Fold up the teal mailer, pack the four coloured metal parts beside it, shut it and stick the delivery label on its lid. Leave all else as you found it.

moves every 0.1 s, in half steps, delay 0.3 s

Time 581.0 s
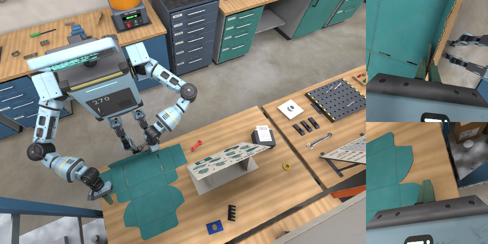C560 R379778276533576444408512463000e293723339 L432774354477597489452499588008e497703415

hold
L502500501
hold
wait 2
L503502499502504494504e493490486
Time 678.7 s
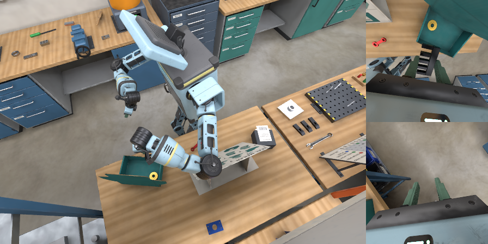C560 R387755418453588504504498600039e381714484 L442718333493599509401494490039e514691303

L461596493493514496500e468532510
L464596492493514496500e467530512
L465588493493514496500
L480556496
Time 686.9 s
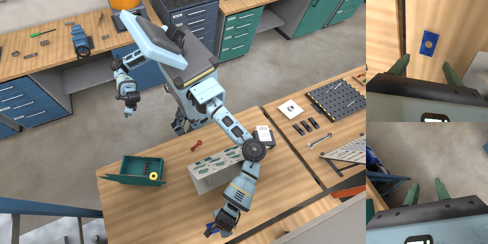C560 R387755418453588504504498600039e381714485 L531765248503600492472509595084e566686319

hold
L482526495500502500503
L467550489500504500500
L472554489500504500500
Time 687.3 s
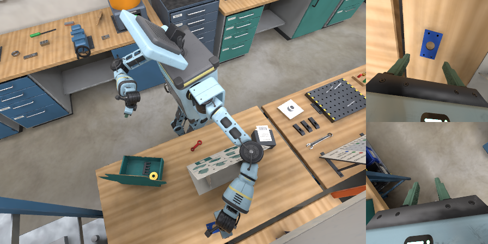C560 R387755418453588504504498600039e381714485 L532769248503600491474509596084e564687317

L485546494
L495538497
L500530500
L500518500
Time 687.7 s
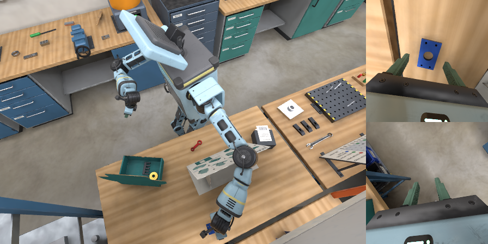C560 R387756418453588504504497600039e381714485 L527779246502600491476509597087e557688313

hold
hold
L502498501500500500460
L502500501500500500460
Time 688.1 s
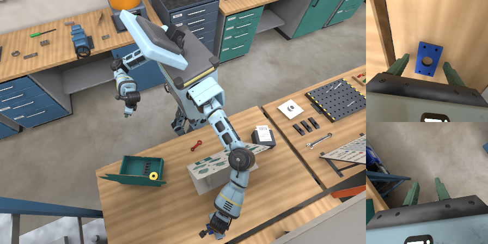C560 R387755418453588504504498600039e381714485 L527785246502600491476509597087e553690311

L500500500500500500460
L500500500500500500460
L501500498500500500460
L501500498500500500490
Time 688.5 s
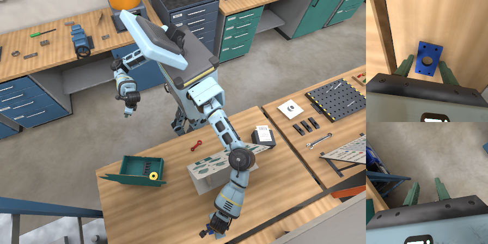C560 R387755418453588504504498600039e381714485 L527785246502600491476509597058e553690311

L500500500500500500490
L500500500500500500490
L500496500
L500476500
L500454500
L499434502
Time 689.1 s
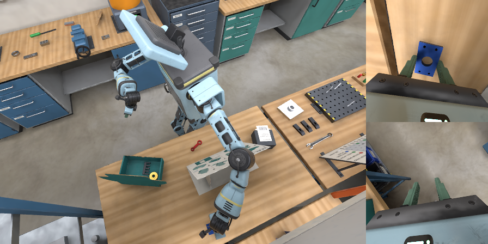C560 R387756418453588504504498600039e381714485 L527785246502600491476509597051e553690311

L499428502
L500454500
L500484500
hold
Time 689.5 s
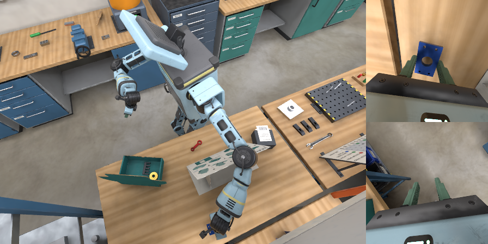C560 R387755418453588504504497600039e381714484 L527775246502600491476509597051e558688314

L498500499
L497492501
L487456507499502502500e518502509
L478416511498504504500
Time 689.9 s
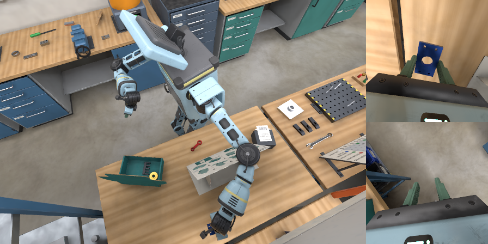C560 R387756418453588504504497600039e381714485 L527770246502600491476509597051e560687315

L476398512497504505500
L475396514497504505500
L473398513497506505500
L474398511498506504500
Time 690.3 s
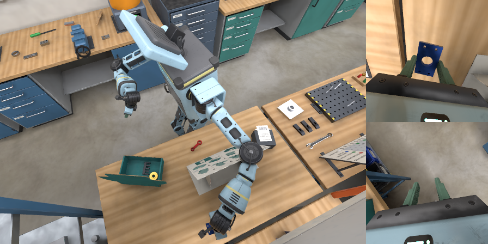C560 R387755418453588504504497600039e381714485 L524760247501600490477510597051e563687317

L474398511498504504500e498502499
L473398513497504505500e495504497
L471400516495506504500
L468406522498506504500
